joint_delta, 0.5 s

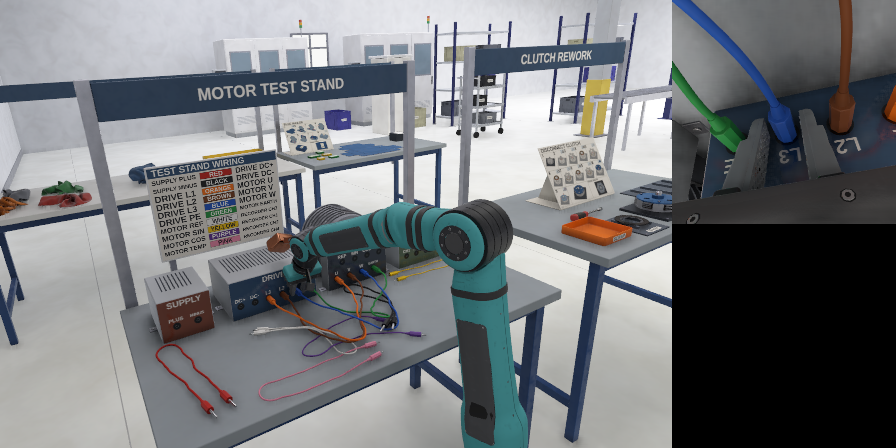R joints -11 4 108 -10 39 18, 772 115 52, 50 -2 -87, 1 100 -1, 27. Base. Camera -438 643 735, 82 -46 -33, -51 -86 -5

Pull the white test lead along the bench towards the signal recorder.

R501493501508501496500 B500500500
